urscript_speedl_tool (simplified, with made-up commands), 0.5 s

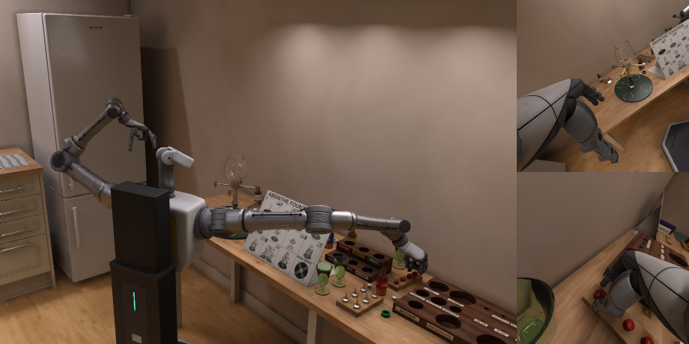R 683 935 1661, 14 97 21, 82 0 -57, 16, tips 15 28 135, 16 74 135, 7 47 80, -11 43 71. L -551 558 2123, 10 98 -15, -84 0 -55, 99, tips 9 6 133, 26 -109 135, 7 -109 135, -11 -44 72. Base. Camera 1782, 1 30 95, 100 -3 0

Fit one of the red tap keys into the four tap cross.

right: speedl(in_tool([0.000, 0.000, 0.017, 0.00, 0.00, 0.00]), a=5)
right: rq_move(217)
right: set_thumb([0.001, 0.003, -0.001])
right: set_index([0.000, 0.000, 0.000])
right: set_middle([0.000, 0.000, 0.000])
right: set_ring([0.000, 0.000, 0.000])
left: speedl(in_tool([0.000, 0.001, 0.000, 0.00, 0.00, 0.00]), a=5)
left: rq_move(10)
left: set_thumb([0.000, 0.000, 0.000])
left: set_index([0.000, 0.000, 0.000])
left: set_middle([0.000, 0.000, 0.000])
left: set_ring([0.000, 0.000, 0.000])
set_base([0.000, 0.000, 0.000])
